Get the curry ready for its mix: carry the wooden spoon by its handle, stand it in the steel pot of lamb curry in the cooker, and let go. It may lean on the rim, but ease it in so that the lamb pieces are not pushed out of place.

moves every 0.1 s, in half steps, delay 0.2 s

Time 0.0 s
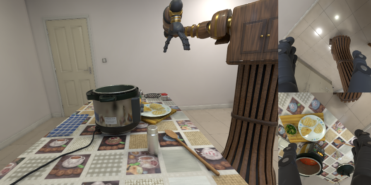C514 R556485455500600500572500431126t500425645i523574647m500574647r477574647e565445539 L680484310500600500428500569126t500576645i523426647m500426647r477426647e746386348

hold
Ri500503499r500503499
Ri500511495r500511495
Ri500517491r500517491
Ri500519489r500519489
Ri500514491r500514491
Ri500512491r500512491
Ri500509493r500509493
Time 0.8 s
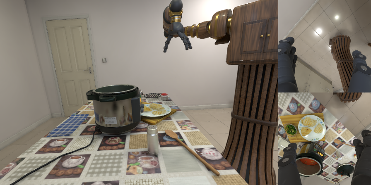C514 R556485455500600500572500431126t500425645i523588640m500574647r477588640e565445539 L680484310500600500428500569126t500576645i523426647m500426647r477426647e746386348

hold
Rt500501500i500504497m500499500r500504497
R494502494496502499500t500509500m500491500
R487508484493504496500t500512500m500488500e501504499
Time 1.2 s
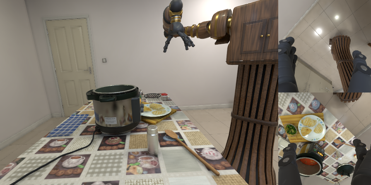C514 R556485455500600500572500431126t500424645i523601630m500574647r477601630e565445539 L680484310500600500428500569126t500576645i523426647m500426647r477426647e746386348

R475516474487506493500t500511500m500489500
R463522463480508491500t500509499m500490499
R454532453475512489500t500508499m500489499
R444542449470514487500t500507500m500489500e490550490
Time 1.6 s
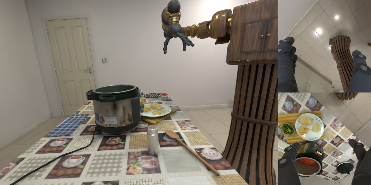C514 R552488451504600492570492429108t500436645i523603629m500561647r477603629e564448538 L680484310500600500428500569126t500576645i523426647m500426647r477426647e746386348

R441550449469514486500t500506500m500488500e497532497
R442558453469516486500t500507500m500487495e500514503
R449564457468516487500t500508500m500488492e501508501
R455568463469514489500t500509500m500487485e501512501 Le501500501
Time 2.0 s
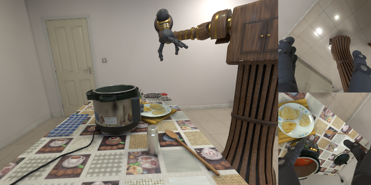C514 R540498440513595470560469426087t500443645i523603629m500548647r477603629e563456537 L680484310500600500428500569126t500576645i523426647m500426647r477426647e746386348

R461572466468512490500t500509499m500489488e503516503
R470576467466512491500t500509496m500489492e506510503
R485576470465512493500t500509492m500490497e503514503
R494564472465510496500t500509489m500494499e504498504
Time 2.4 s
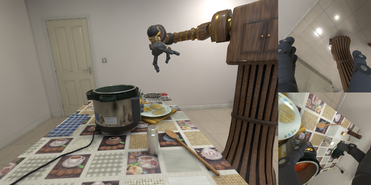C514 R531513432517583447548446431062t500452645i523603629m500531632r477603629e563460537 L680484310500600500428500569126t500576645i523426647m500426647r477426647e746387348

R507554473465510498500t500513487m500495500e501498501
R514546472467514501500t500511490e504510504
R519534470467518501500t500509494e507518507
R517526472469520503500t500507498e508520509
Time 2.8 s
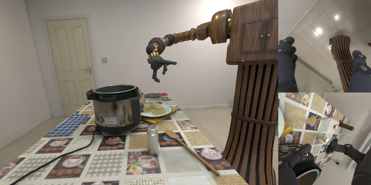C514 R530525426516568428542430442043t500463635i523603629m500524631r477603629e564460538 L680484310500600500428500569126t500576645i523426647m500426647r477426647e746386348

R516518476473524504500t500506500e508518509
R511512480479526504500e510516510
R509510486483530506500e514524511
R504510493489534506500
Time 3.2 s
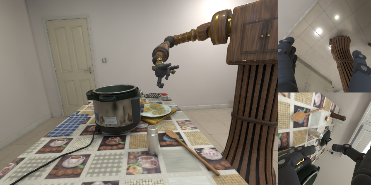C514 R533531420502550413535419454032t500473629i523603629m500522631r477603629e566464539 L680484310500600500428500569126t500576645i523426647m500426647r477426647e746386348

R501508499494536506500
R497508503497536503500e525544514
R494510506503536500500e534562514
R494514508508536497500e542576512
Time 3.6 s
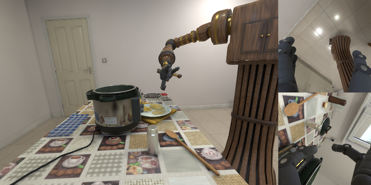C514 R534533418475541412526416453029t500476629i523603629m500522631r477603629e571473543 L680484310500600500428500569126t500576645i523426647m500426647r477426647e746386348

R494516508511534494500
R493516501511534489500
R493514490510530484500
R492514475507524482500
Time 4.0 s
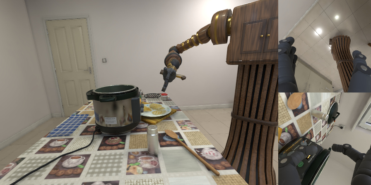C514 R532537420455548425508418443029t500476629i523603629m500522631r477603629e582494544 L680484310500600500428500569126t500576645i523426647m500426647r477426647e746386348

R489512463503520480500
R486512449499518479500
R483512438497516477500
R483514426497514475500
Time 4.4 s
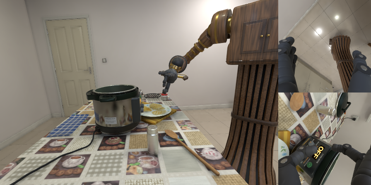C514 R529540414450558435486421440029t500476629i523603629m500522631r477603629e593521526 L680484310500600500428500569126t500576645i523426647m500426647r477426647e746386348

R485516411496514470500
R488520400496516467500
R496522397499516467500
R503524398503514469500
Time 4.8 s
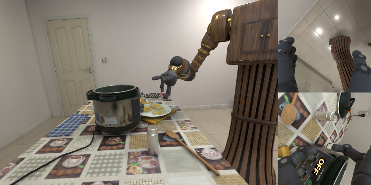C514 R526544396456566439463425446029t500476629i523603629m500522631r477603629e598537492 L680484310500600500428500569126t500576645i523426647m500426647r477426647e746386348

R510524400506514469500
R519528400509514469500 L501498501
R527532405513516470500
R534534412517518475500
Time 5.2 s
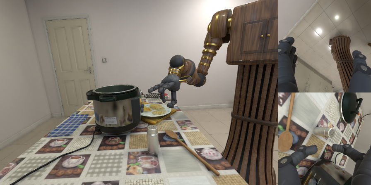C514 R527549376466575444443436449029t500476629i523603629m500522631r477603629e601538467 L680484310500600500428500569126t500576645i523426647m500426647r477426647e746386348

R539536422521518476500
R541538434524518479500
R540542449527518485500
R540546461528518489500
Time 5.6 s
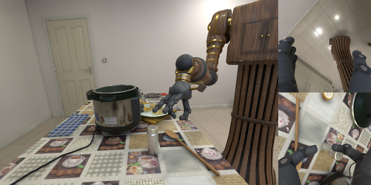C514 R535559355478589460423459451029t500476629i523603629m500522631r477603629e604528437 L680484310500600500428500569126t500576645i523426647m500426647r477426647e746386348

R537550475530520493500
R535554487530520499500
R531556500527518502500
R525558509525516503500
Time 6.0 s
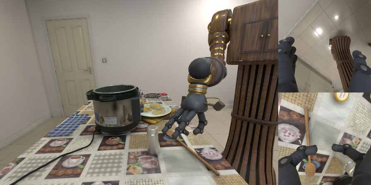C514 R543570348481597484413476456029t500476629i523603629m500522631r477603629e607519424 L680484310500600500428500569126t500576645i523426647m500426647r477426647e746386348

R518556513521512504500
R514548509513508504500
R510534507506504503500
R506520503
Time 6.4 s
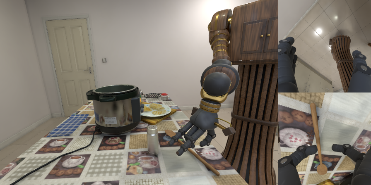C514 R549582350478597504409481462029t500476629i523603629m500522631r477603629e607515419 L680484310500600500428500569126t500576645i523426647m500426647r477426647e746386348

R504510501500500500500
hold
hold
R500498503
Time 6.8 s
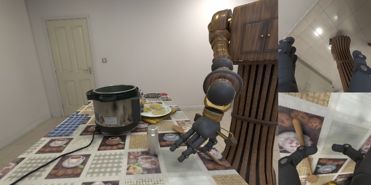C514 R550587350477597506409481463029t500476629i523603629m500522631r477603629e607515419 L680484310500600500428500569126t500576645i523426647m500426647r477426647e746386348

R504496513500500497500
R510494524497502494500
R518494538494504486500
R524496547492506480500
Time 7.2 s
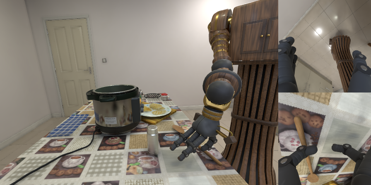C514 R550586352479598505409482463029t500476629i523603629m500522631r477603629e608516420 L680484310500600500428500569126t500576645i523426647m500426647r477426647e746386348

R524502541492506480500
R521508530493504482500
R514508520
R511508511499502496500
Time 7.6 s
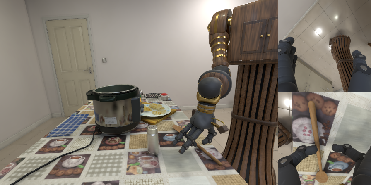C514 R556586360492600500406492468029t500476629i523603629m500522631r477603629e612525428 L680484310500600500428500569126t500576645i523426647m500426647r477426647e746386348

R508504506
hold
hold
hold
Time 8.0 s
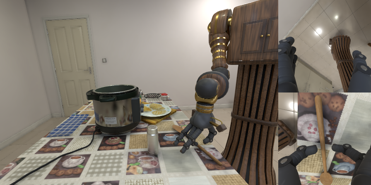C514 R558587363495600498405495469029t500476629i523603629m500522631r477603629e613528432 L680484310500600500428500569126t500576645i523426647m500426647r477426647e746386348

R500502500
R500508500
R500510500
R500510500
R500510500
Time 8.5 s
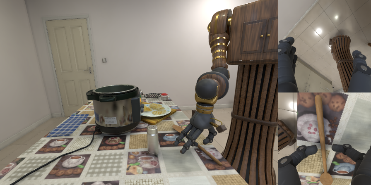C514 R558588363495600499405495469029t500476629i523603629m500522631r477603629e613528432 L680484310500600500428500569126t500576645i523426647m500426647r477426647e746386348

R500510500
R501510501
R501508501
R500506500
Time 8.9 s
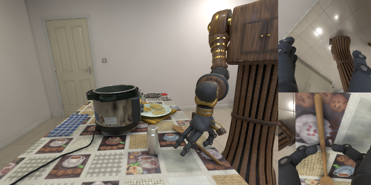C514 R558591362495600499405495469029t500476629i523603629m500522631r477603629e612528432 L680484310500600500428500569126t500576645i523426647m500426647r477426647e746386348

R500504500
R500506500
R500508500500498500500
R499506501
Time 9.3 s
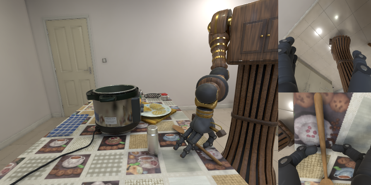C514 R558592363495600499405495469029t500476629i523603629m500522631r477603629e612527432 L680484310500600500428500569126t500576645i523426647m500426647r477426647e746386348

R499504501
R500508503
R499510501
R500500500
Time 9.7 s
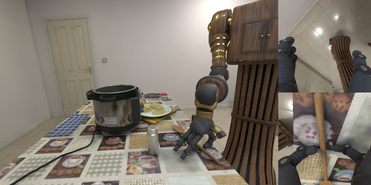C514 R558593362495600498405495468029t500476628i523603629m500522631r477603629e612527432 L680484310500600500428500569126t500576645i523426647m500426647r477426647e746386348

hold
hold
R499500501
hold
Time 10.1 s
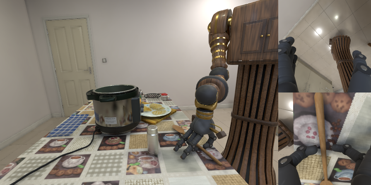C514 R558593362495600499405495468029t500476628i523603629m500522631r477603629e612527432 L680484310500600500428500569126t500576645i523426647m500426647r477426647e746386348

Rt500499502
Rt500502501m500495500
R501502501499502501500
Rt500504500m500495500
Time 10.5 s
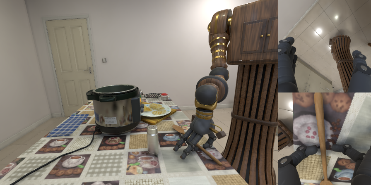C514 R558593363495600499405495468029t500476629i523603629m500522631r477603629e612527432 L680484310500600500428500569126t500576645i523426647m500426647r477426647e746386348

Rt500504500m500495500
R499504501m500495500
R499506501t500503500m500495500
Rt500503500m500494499
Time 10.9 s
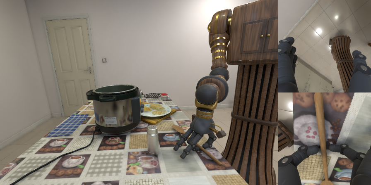C514 R558593363495600498405494469019t500479629i523603629m500516631r477603629e612528432 L680484310500600500428500569126t500576645i523426647m500426647r477426647e746386348

Rt500503501m500495500
Rt500504501m500495500
Rt500504501m500495500
Rt500499500m500499499
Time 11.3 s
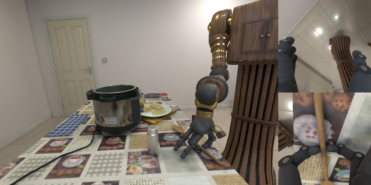C514 R558593363495600498405494469010t500482628i523603629m500510631r477603629e612528432 L680484310500600500428500569126t500576645i523426647m500426647r477426647e746386348

Rt500504498i500498502m500492495r500498502
Rt500509495i500494505m500484489r500494505
R499500501t500513492m500479484
R497492503t500512493i500494505m500481486r500494505
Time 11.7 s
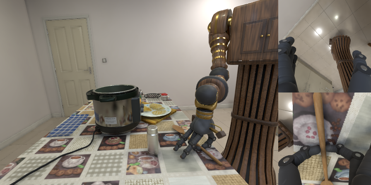C514 R558594363495600498405494469007t500483628i523601631m500508630r477601631e612528432 L680484310500600500428500569126t500576645i523426647m500426647r477426647e746386348

R494478506t500514493i500494505m500480486r500494505
R491460508i500494505r500494505
R486444511499502501500i500493505r500493505
R480428517499506504500
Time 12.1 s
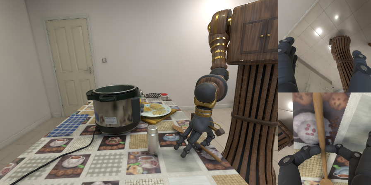C514 R557590363495600498405494469005t500484628i523595636m500507629r477595636e612528433 L680484310500600500428500569126t500576645i523426647m500426647r477426647e746386348

R472418522494512508500
R467414527490518513500i500498501m500479485r500498501
R469416528487524515500i500497502r500497502
R472424528484526518500
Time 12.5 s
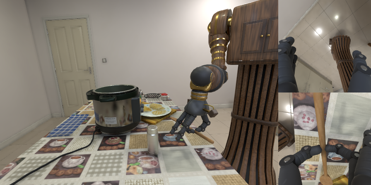C514 R551572368488599493403487478005t500485628i523589640m500507630r477589640e613530436 L680484310500600500428500569126t500576645i523426647m500426647r477426647e746386348

R470432527484526518500i500497502r500497502
R469436528484528518500i500499500r500499500
R467436530484528518500
R467436530484526518500
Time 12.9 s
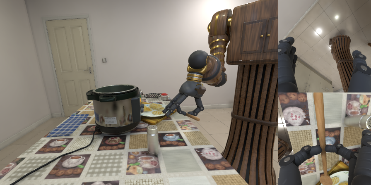C514 R544558373474596486404474497004t500485628i523586642m500507630r477586642e614533439 L680484310500600500428500569126t500576645i523426647m500426647r477426647e746386348

R465434530484526518500i500497502r500497502
R463436531484528518500i500495502r500495502
R462436532486528520500
R462438532484528518500
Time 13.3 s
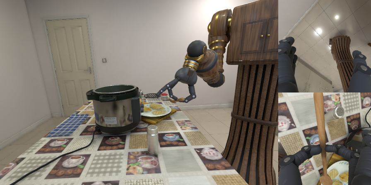C514 R535542381456588481411461524004t500485628i523584643m500507630r477584643e613535444 L680484310500600500428500569126t500576645i523426647m500426647r477426647e746386348

R460438534484528518500i500497501r500497501
R460438534484526518500
R459438535484526518500
R456440535486528520500
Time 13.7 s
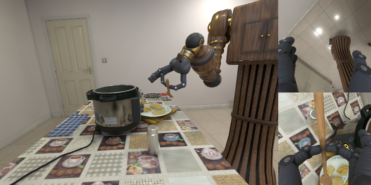C514 R526528388440578482425454547004t500485628i523579644m500507630r477579644e609535447 L680484310500600500428500569126t500576645i523426647m500426647r477426647e746386348

R456442535486528520500
R456442535484526518500
R456444538483526520500
R456446538483528520500
